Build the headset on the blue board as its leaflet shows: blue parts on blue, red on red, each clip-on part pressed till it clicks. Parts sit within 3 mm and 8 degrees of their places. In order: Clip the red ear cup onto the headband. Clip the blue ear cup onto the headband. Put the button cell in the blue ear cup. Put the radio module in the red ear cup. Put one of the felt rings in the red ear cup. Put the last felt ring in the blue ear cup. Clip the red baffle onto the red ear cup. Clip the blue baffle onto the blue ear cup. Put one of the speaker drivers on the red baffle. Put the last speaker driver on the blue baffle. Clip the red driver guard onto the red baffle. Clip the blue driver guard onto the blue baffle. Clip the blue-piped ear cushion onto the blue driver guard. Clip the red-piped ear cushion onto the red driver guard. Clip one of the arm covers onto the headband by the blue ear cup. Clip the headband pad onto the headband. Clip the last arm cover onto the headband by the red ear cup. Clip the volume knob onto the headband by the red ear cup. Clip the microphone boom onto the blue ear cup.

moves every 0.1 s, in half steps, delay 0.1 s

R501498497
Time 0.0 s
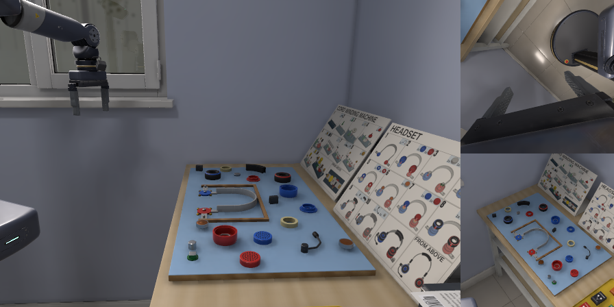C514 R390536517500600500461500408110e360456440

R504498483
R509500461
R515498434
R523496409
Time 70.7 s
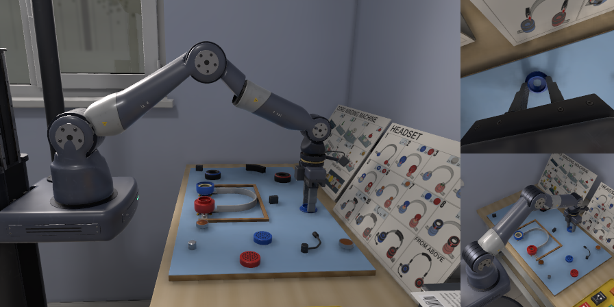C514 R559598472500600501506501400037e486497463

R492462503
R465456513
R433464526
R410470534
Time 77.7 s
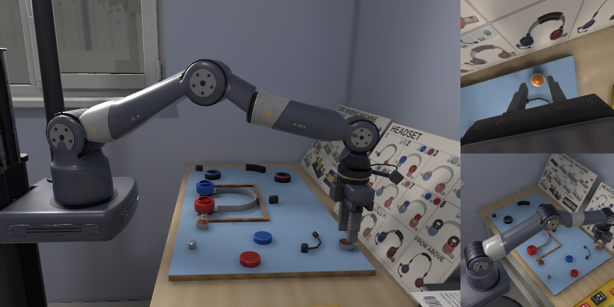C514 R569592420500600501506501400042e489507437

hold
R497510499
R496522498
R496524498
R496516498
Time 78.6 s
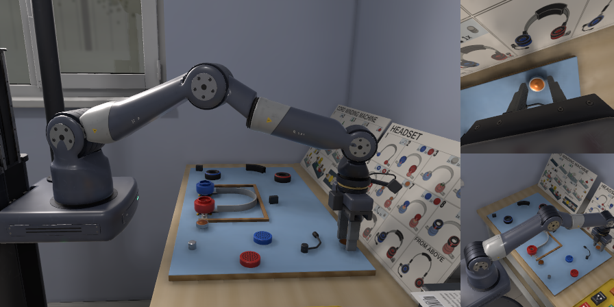C514 R569597420500600500506500400042e490509436

hold
hold
R499498498
hold
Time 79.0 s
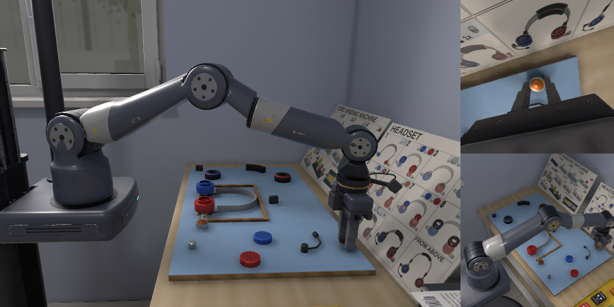C514 R569597420500600500506500400030e490509436

hold
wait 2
R498480501
R492462503
R464456518
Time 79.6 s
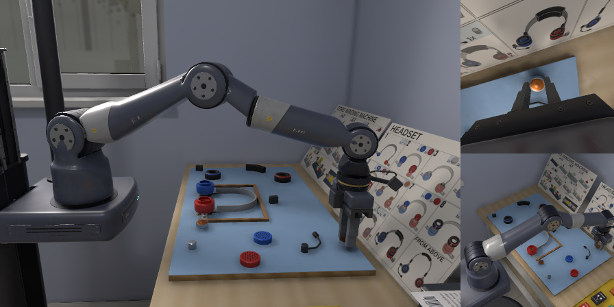C514 R569594420500600500506500400030e490509436

R434462538
R415468549
R406476553
R400480555
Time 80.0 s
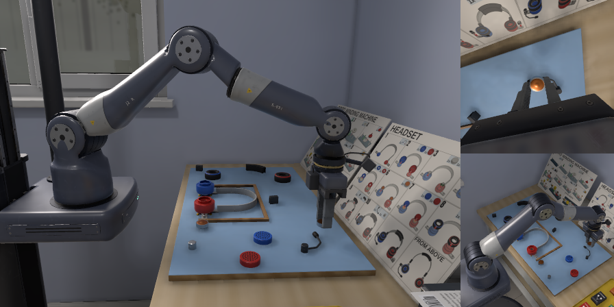C514 R555587428501600500506500400030e482491440

R400484555
R400486555
R400488555
R401488556
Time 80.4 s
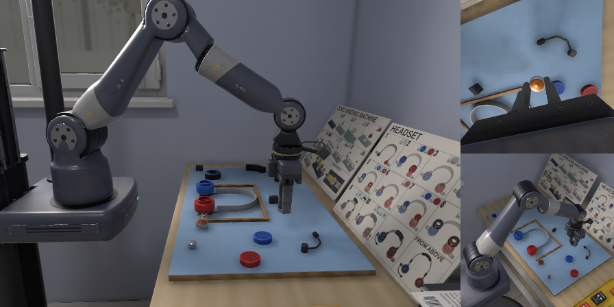C514 R533583440501600500506500400030e468473446

R401490556
R400492555
R398494556
R400496555
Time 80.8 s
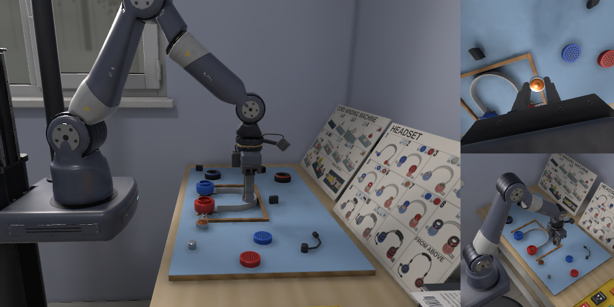C514 R512582452501600500506500400030e454462452

R403498552
R416502547
R432506539
R451506527
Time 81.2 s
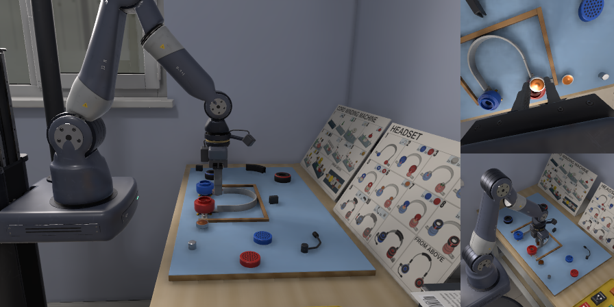C514 R493582463501600500506500400030e442456457

R468506516
R484504508
hold
hold
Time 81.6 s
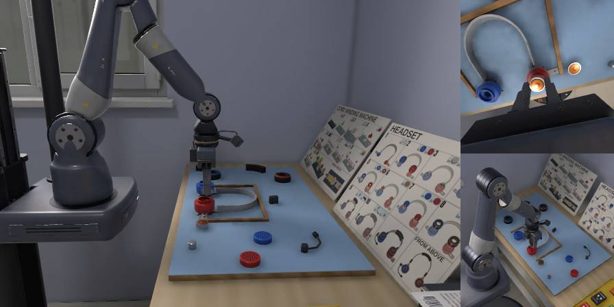C514 R487583466500600500506500400030e439455459

hold
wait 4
R494504499
R489508498
R489510498
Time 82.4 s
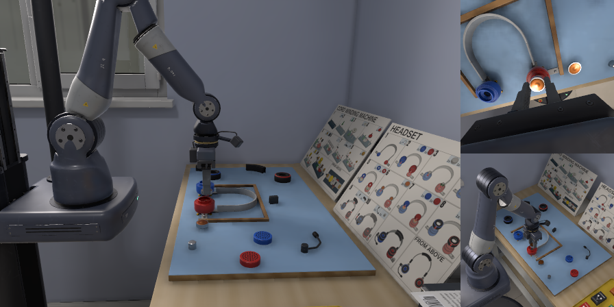C514 R486584466500600500506500400030e439455459

R492512498
R497514499
R499514498
R500512500
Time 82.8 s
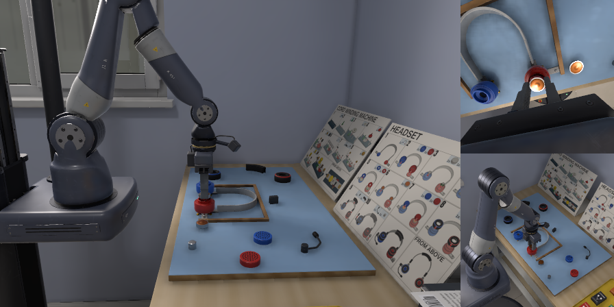C514 R485587466500600500506500400030e440455459

R500512500
R499508498
R499502498
hold
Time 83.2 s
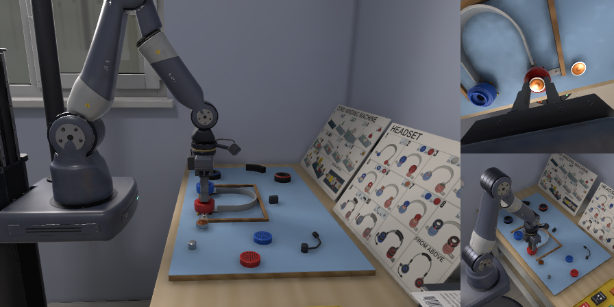C514 R485588466500600500506500400030e443456460

hold
R499500498500500500510
R499500498500500500508
hold
hold
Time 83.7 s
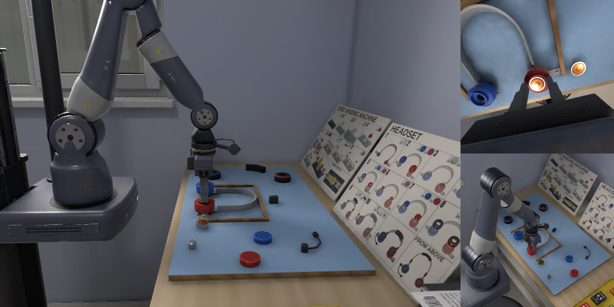C514 R485588466500600500506500400038e443456460

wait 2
R500482500
R500466496
R498470471
R498486442500500500504
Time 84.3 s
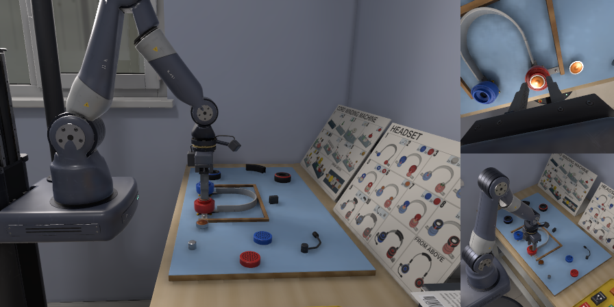C514 R485585466500600500506500400038e439455459

R499504425
R499518420
R499528432
R500530448
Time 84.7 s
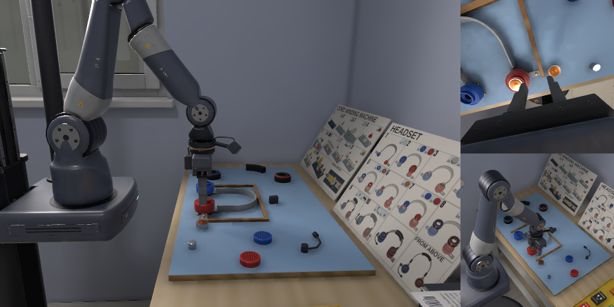C514 R485585451500600501506501400042e439455453

R501526464
R500520478
R499512491500500500500
hold
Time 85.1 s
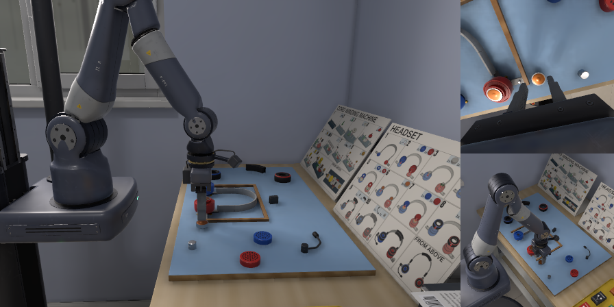C514 R485591443500600501506501400042e445457448

hold
hold
R501512497
R501524497
R501524497
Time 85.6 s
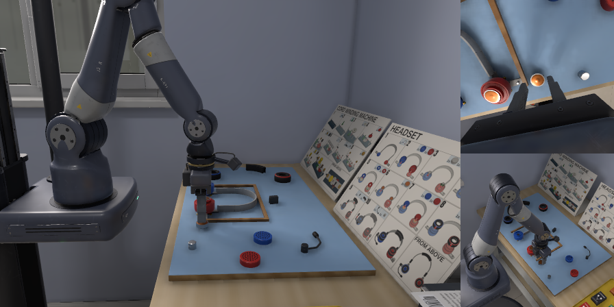C514 R485592443500600501506501400042e446458448

R500516500
hold
hold
hold
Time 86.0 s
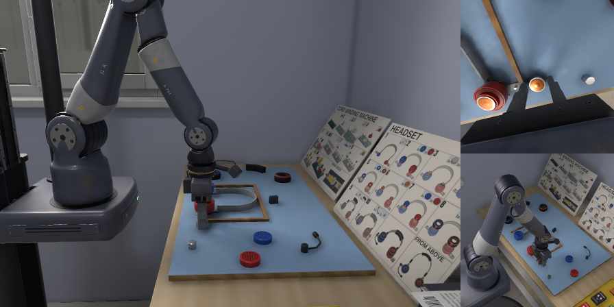C514 R485596443500600501506501400042e450460447

R499500498500500500478
hold
hold
hold
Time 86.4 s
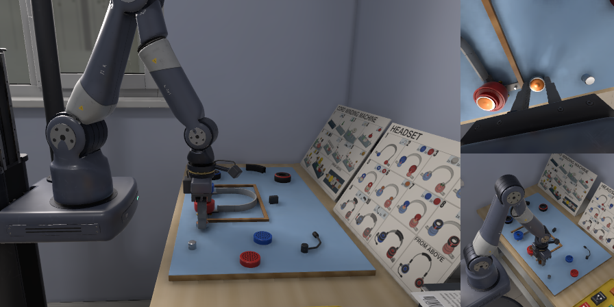C514 R485596442500600501506501400031e450460447

hold
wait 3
R498458501
R498420508
R496426543
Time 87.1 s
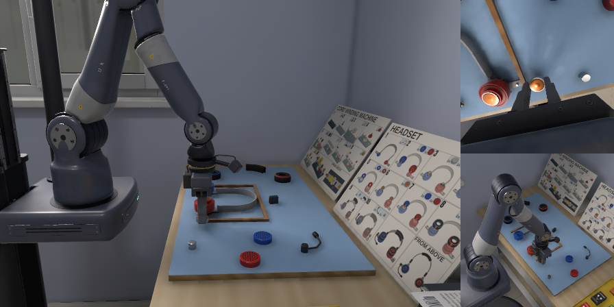C514 R485590443500600501506501400030e447459448

R498452579
R497474604
R497484611
R498492613
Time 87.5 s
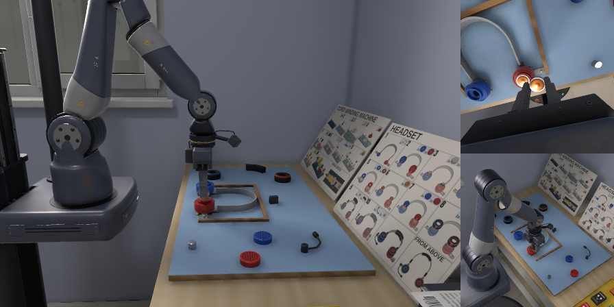C514 R485581460500600500506500400030e435453455

R498496613
R499502614
R499504610
R498508596
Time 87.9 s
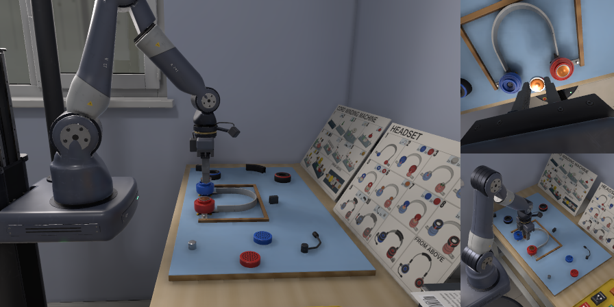C514 R485580485500600500506500400030e436454464

R497512578
R498514556
R500512538
R500506519
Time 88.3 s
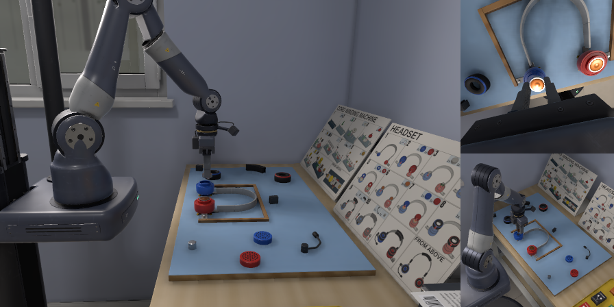C514 R484583500500600500506500400030e439457473

R499502506500500500500
hold
hold
hold
R495502496
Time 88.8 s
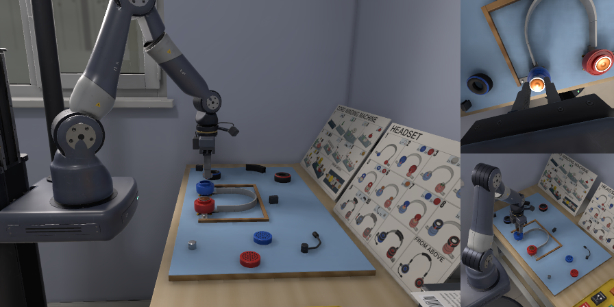C514 R484583502500600500506500400030e440457474

R490506495
R491510496
R493512497
R496512498
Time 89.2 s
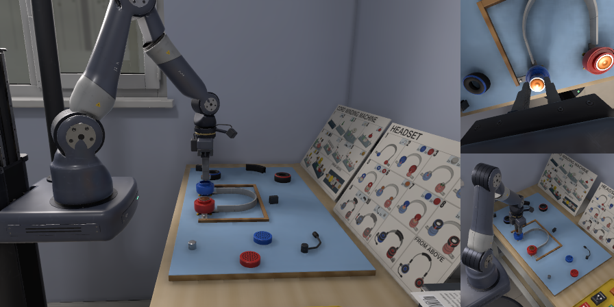C514 R483585501500600500506500400030e440457475

R497512499
R499514498
R499514498
hold
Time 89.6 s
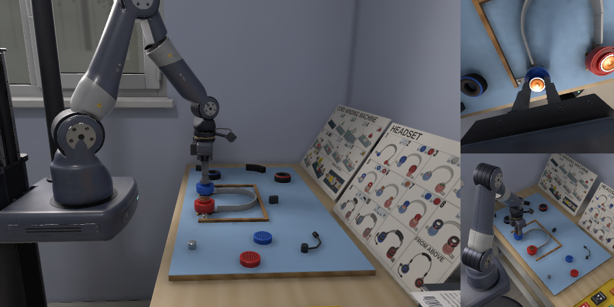C514 R483588501500600500506500400030e442459476

hold
hold
R499500498500500500510
R499500498500500500508
hold
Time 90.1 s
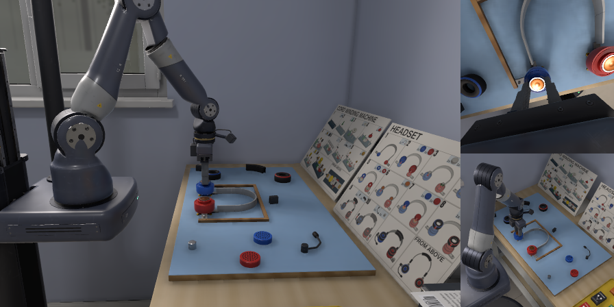C514 R483589501500600500506500400036e442459476

hold
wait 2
R500482500
R503466493
R511466462
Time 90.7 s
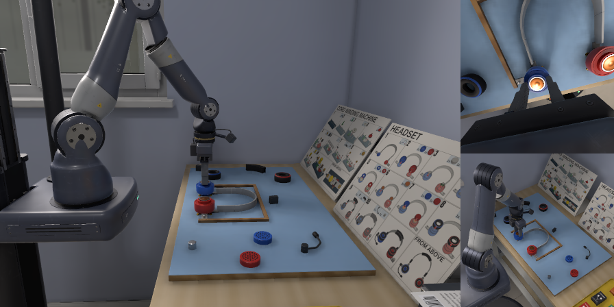C514 R483587501500600500506500400038e442459476

R521476429500500500516
R527488409
R529496401
R530504398500500500500
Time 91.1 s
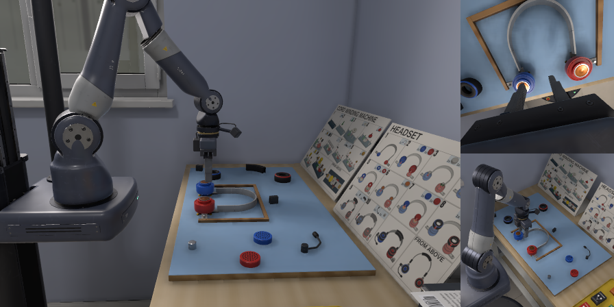C514 R487582489500600501506501400053e439456468

R531506397
R531506397
R531506397
R533508399
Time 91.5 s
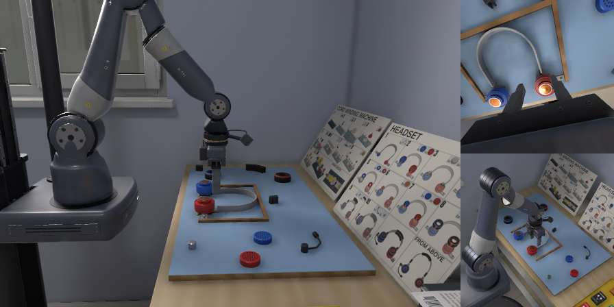C514 R494583466500600501506501400054e443456459

R533510399
R531510397
R531510397
R533512396
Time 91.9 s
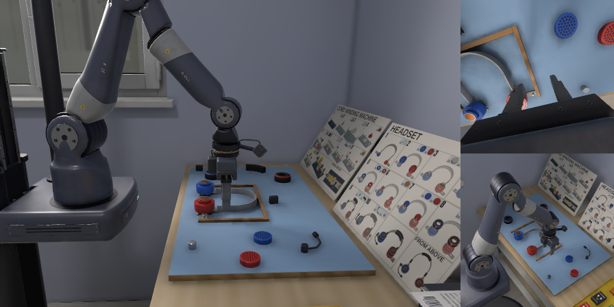C514 R501585445500600501506501400054e449459449

R533514399
R531514397
R531514400
R528516413
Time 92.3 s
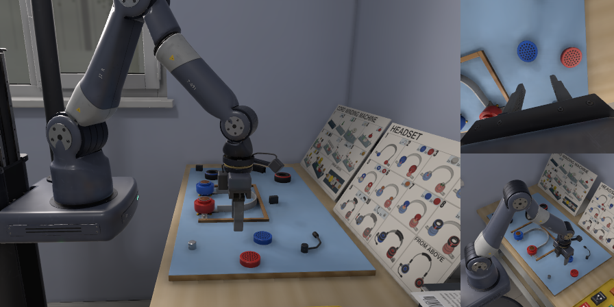C514 R508588423500600501506501400054e455464439

R522514431
R515512450
R509508466
R505504482
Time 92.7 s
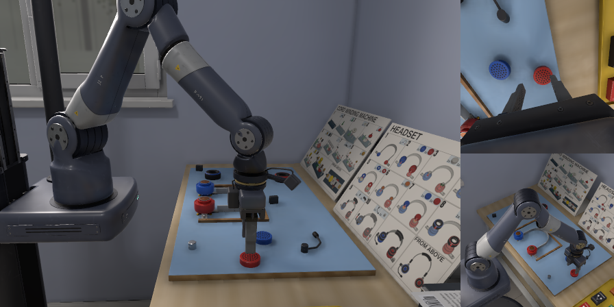C514 R513591407500600501506501400054e460470430

hold
hold
hold
hold
hold
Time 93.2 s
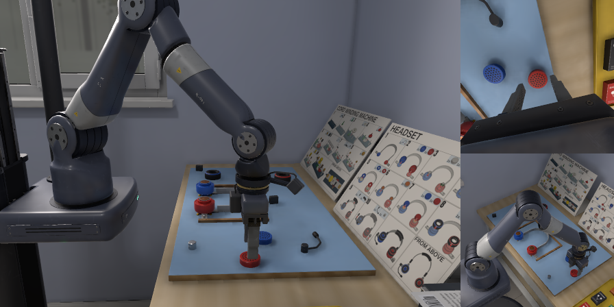C514 R514591405500600500506500400054e460471429

R498498501
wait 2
R498500501
hold
R498502501
R499514498
R498528497
R498530497
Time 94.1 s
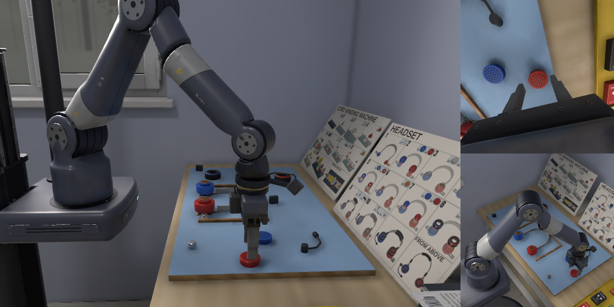C514 R514593405500600500506500400054e461472429

R499520498
R498510501
hold
hold
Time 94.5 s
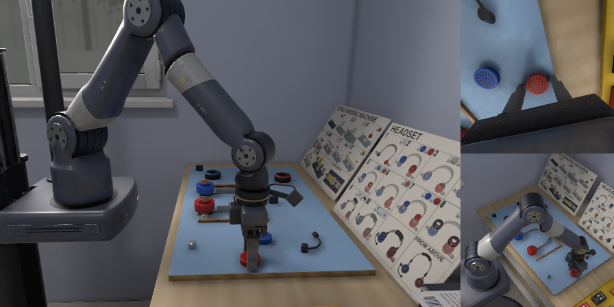C514 R513598404500600500506500400054e463474427

R500498500500500500478
hold
hold
hold
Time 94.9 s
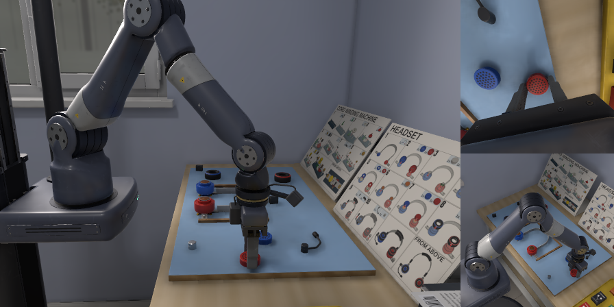C514 R514598405500600500506500400043e464474427

hold
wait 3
R497480499
R496462505
R485454533
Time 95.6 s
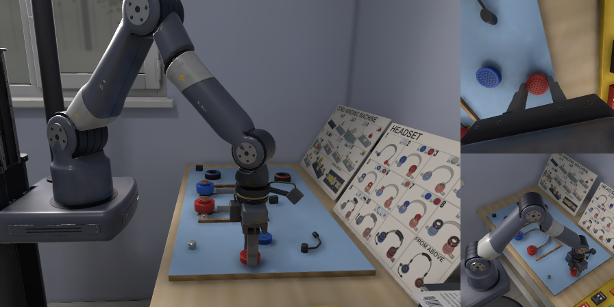C514 R514595404500600500506500400042e463473428

R474458564
R464466585
R460474594
R458478601
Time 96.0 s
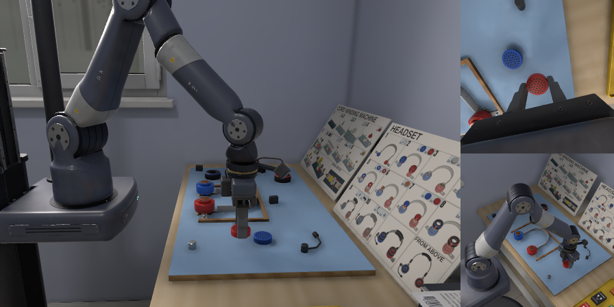C514 R508587419500600500506500400042e456465436

R458480601
R458484601
R458488601
R458492601
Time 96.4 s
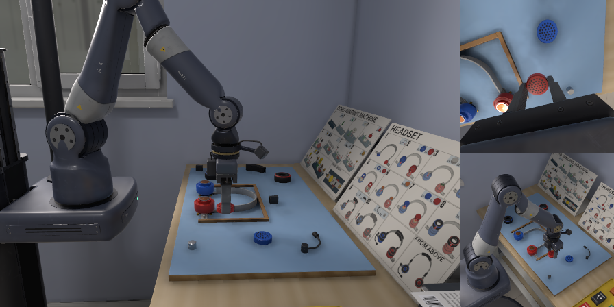C514 R499583441500600500506500400042e447459447

R460494597
R466500584
R470504569
R479508549
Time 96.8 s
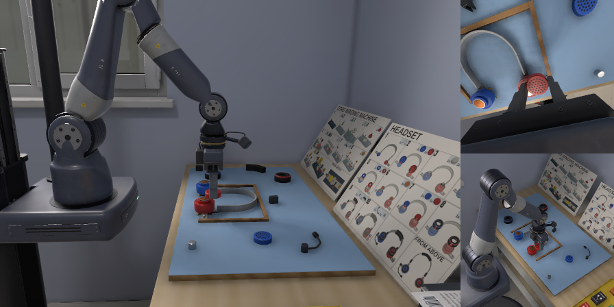C514 R491582460500600500506500400042e441455456

R485508533
R494504516
hold
hold
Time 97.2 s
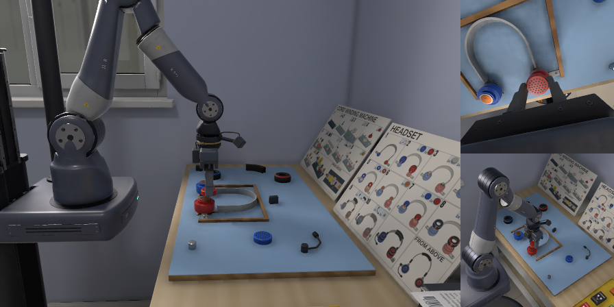C514 R488584467500600500506500400042e440455459

hold
hold
hold
R501500497
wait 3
R489504498
R482510497
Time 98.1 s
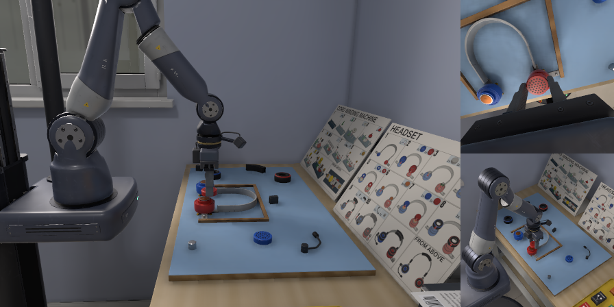C514 R488584466500600501506501400042e440455459

R482512497
R489512498
R494510499
R497508499
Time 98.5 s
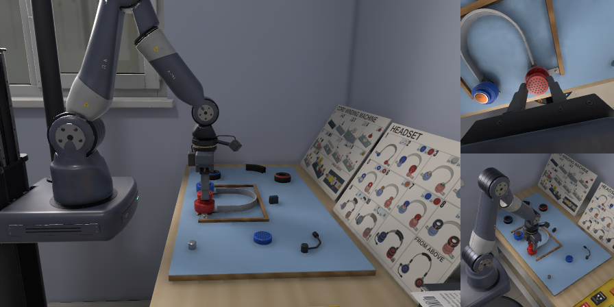C514 R485586466500600501506501400042e441456459

R499508498
R499508498
hold
hold
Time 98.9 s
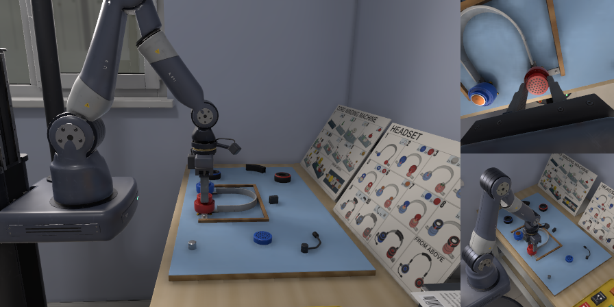C514 R485588466500600501506501400042e443456459

hold
R500502500
R500506500
R500510500
R499510498
